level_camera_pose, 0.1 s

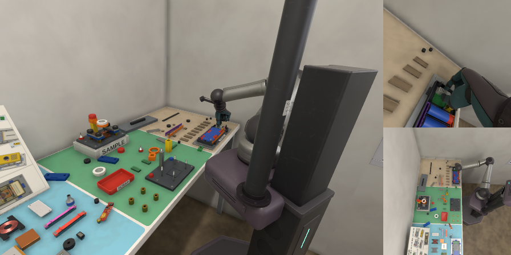R 197 456 1082, 2 100 1, 50 -2 87, 1, tips 16 36 124, 17 59 125, 7 45 63, -10 43 56, -22 42 51. Base. Camera 487, 3 41 91, 100 -6 0
R549614521502600501550498587001t500500500i500500500m500500500r500500500l500500500 B500500500

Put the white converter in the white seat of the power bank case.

R549614521502600501550498587000t500501500i500500501r500499500
